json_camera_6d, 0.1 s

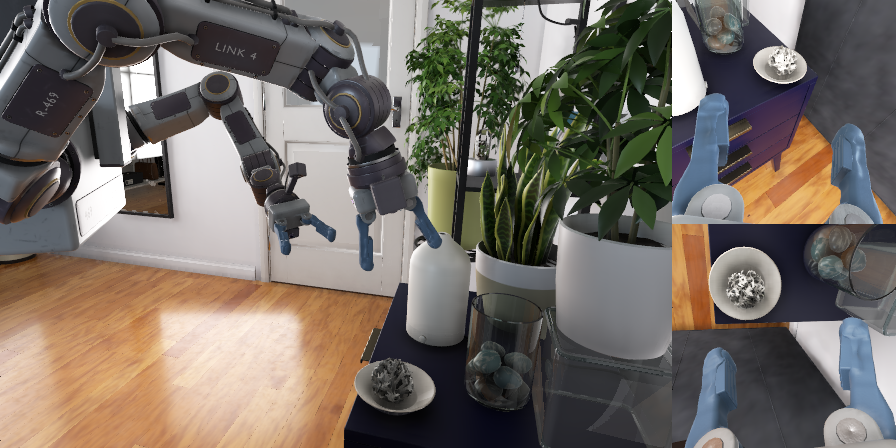R 78 31 515, 30 91 28, 95 -32 1, 72. L -47 27 718, 50 56 -66, -86 23 -46, 72. Base. Camera 1023, 1 -96 -27
{"right": {"position": [0.078, 0.031, 0.515], "rotation": [-0.096, -0.262, 0.960, 0.948, -0.319, 0.008], "gripper": 0.072}, "left": {"position": [-0.047, 0.027, 0.718], "rotation": [0.108, -0.794, -0.598, -0.857, 0.230, -0.461], "gripper": 0.072}, "base": [0.000, 0.000, 0.000]}

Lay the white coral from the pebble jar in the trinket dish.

{"right": {"position": [0.057, 0.021, 0.511], "rotation": [-0.097, -0.261, 0.960, 0.951, -0.309, 0.012], "gripper": 0.072}, "left": {"position": [-0.047, 0.027, 0.718], "rotation": [0.108, -0.794, -0.598, -0.856, 0.231, -0.462], "gripper": 0.072}, "base": [0.000, 0.000, 0.000]}
